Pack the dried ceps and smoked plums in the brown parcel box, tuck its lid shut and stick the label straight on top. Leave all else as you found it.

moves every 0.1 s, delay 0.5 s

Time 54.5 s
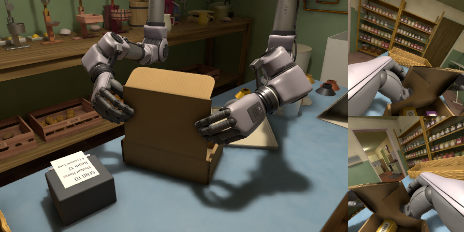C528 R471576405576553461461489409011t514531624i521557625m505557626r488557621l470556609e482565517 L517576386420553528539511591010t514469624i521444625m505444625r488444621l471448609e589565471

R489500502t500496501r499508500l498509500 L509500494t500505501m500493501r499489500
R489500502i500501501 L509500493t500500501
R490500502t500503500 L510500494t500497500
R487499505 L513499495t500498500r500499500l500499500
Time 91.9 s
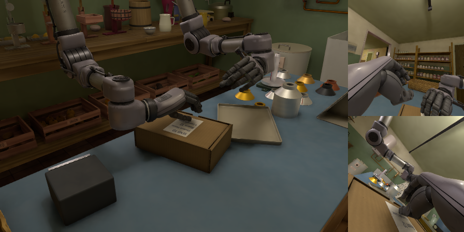C528 R514593435571564529552425540016t514529625i522559625m505559625r488560621l469561609e421564471 L537566430420542457491563577025t515474624i522433625m505433625r487433621l468432609e526560534

R500502502t501486503i500502500m500502500r500502500l500502500 Lt500503500i500497500m500497500r500497500l499497500
R499492501t501481503i501505500m500505500r500505500l499505500 L502499500t500506500i501494500m500493500r499494500l499494500
R497480500t502476502i501509500m500509500r499508500l499507500 L503497500t500509500i501491500m500490500r499491500l498491500
R488467498t501474500i501511500m500511500r499510500l498508500 L504496499t500511500i501490500m500489500r499489500l498490500
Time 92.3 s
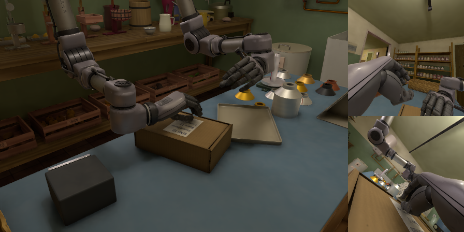C528 R514595435571564528552425540004t515540623i522559625m505559625r488560621l469561609e421564471 L537566430420542457491563577025t515474624i522433625m505433625r487433621l468432609e526560534

R479460498t500487499i501511500m500511500r499511500l498510500 L504496499t500511500i501489500m500489500r499489500l498490500
R470464499t499495499i501511500m500511500r499511500l498511500 L503496499t500512500i501489500m500489500r499489500l498490500
R465469500t499499500i501511500m500511500r499511500l498510500 L503496500t500512500i501489500m500489500r499489500
R466474500t499496500i501511500m500511500r499511500l498509500 L503497499t500512500i501489500m500489500r499489500l499494499
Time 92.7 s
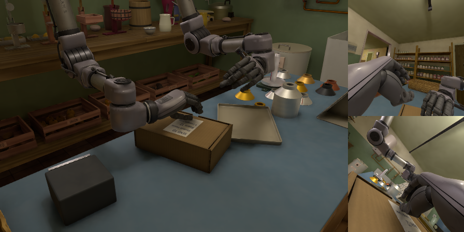C528 R514593435571564529552425540018t516530625i522562625m505562625r488563621l468564610e421564471 L537566430420542457491563577033t515477624i523429625m505429625r487429621l467428610e527560534

R470477500t499492500i501511500m500511500r499512500l498509500 L504497499t500512500i501489500m500489500r499489500l498492498
R477482500t500490500i501511500m500511500r499512500l498509499 L504497499t500511500i501492501m500489500r499490500l498489496
R482486500t500489500i501511500m500512500r499511500l498508498 L503497499t500511499i501492501m500489500r499492500l498489495
R490493500t500488500i501511500m500512500r499510500l498509497 Lt500508499i501493500m500490500r499491500
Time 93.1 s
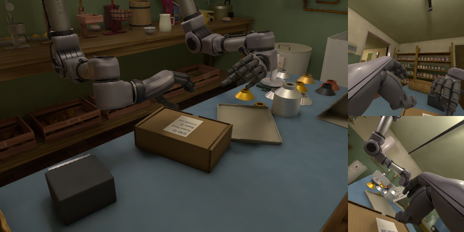C528 R504578435571565528553425540049t516512624i523576625m505576625r487576621l466576610e413565473 L539564430420542457491563577060t515491624i524416625m505415625r486415621l464415610e528559533

R497498500t500489499i501510500m500511500r499511500l498510496 Lt500505499i501493499l499494497
Rt500490498i501510499m500511500r499510500l498509496 Lr500495500
Rl498507496
Rr500504500
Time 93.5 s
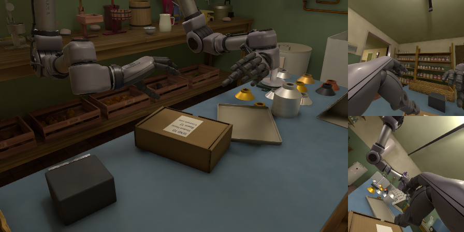C528 R492569435571565528553425540071t515504625i524590625m505590626r485591622l463588609e397565471 L540563429420542457491563577088t515505624i525403626m505402626r485402622l462405607e530559533

hold
Rl500501500
hold
hold
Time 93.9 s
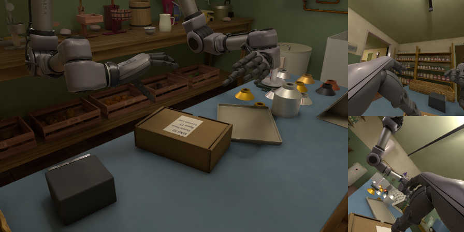C528 R490568435571564529552425540096t515491624i526604625m505604626r484604622l461599605e393564470 L541562429420542457491563577096t515512623i526396625m505394626r484394622l460398603e530559533

hold
hold
hold
hold
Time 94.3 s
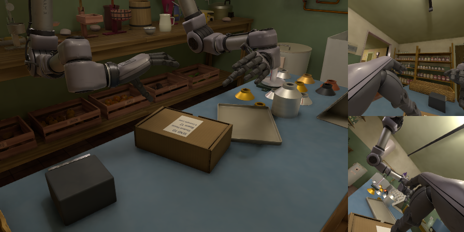C528 R490568435571564529552425540096t515488623i526605624m505607626r484607622l460603603e393564470 L541562429420542457491563577096t515512623i526396625m505394626r484393622l460398603e530559533

hold
hold
hold
hold
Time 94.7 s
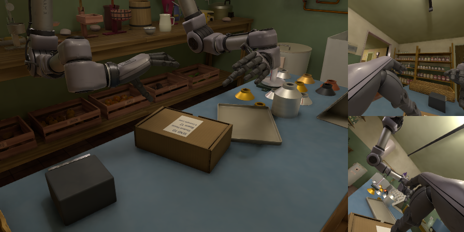C528 R490568435571564529552425540096t515488623i526605624m505607626r484607622l460602603e393564470 L541563429420542457491563577096t515512623i526396625m505394626r484393622l460398603e530559533

hold
hold
hold
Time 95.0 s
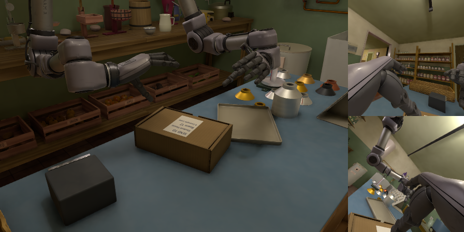C528 R490568435571564529552425540096t515488623i526605624m505607626r484607622l460602603e393564470 L541562429420542457491563577096t515512623i526396625m505394626r484393622l460398603e530559533

hold
hold
hold
hold
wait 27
done
